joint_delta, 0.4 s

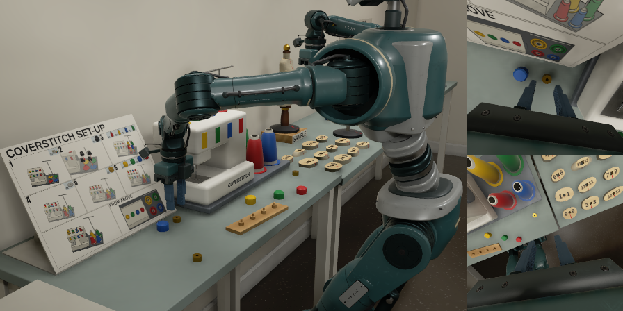R joints 103 75 -86 121 -79 103 -122, 361 -322 299, 1 0 -100, -18 -98 0, 38. L joints 87 42 -113 86 -90 65 -135, 497 245 56, -1 0 -100, 0 -100 0, 36. Torso joints 377. Base. Camera -335 1295 599, 50 -81 -30, -85 -53 0

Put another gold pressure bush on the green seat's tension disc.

L483490497488492485502500
